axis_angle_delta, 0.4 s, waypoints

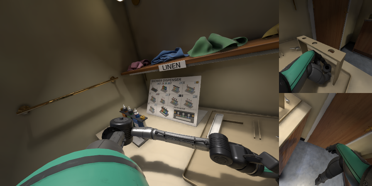R 448 -217 94, 0 0 -100, 100 1 0, 96, tips 15 -12 123, 21 106 124, 4 106 125, -13 107 122, -28 104 102. L 512 95 22, -2 -63 -78, -98 18 -12, 17, tips 16 -25 124, 16 -69 125, 6 -43 72, -10 -40 63, -21 -39 57. Base. Head 67 9. Camera 176 85 440, 32 91 -27, 88 -39 -27

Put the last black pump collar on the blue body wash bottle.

left position: 0.1 0.3 0.2; rotation: 0.04 -1.00 -0.01 0.1; gripper: 0.2; thumb: 0.0 -0.5 -0.1; index: 0.0 0.6 -0.1; middle: 0.0 0.0 -0.5; ring: 0.0 -0.1 -0.4; little: 0.0 -0.1 -0.4
base: 0.0 0.0 0.0
head: -0.1 0.0
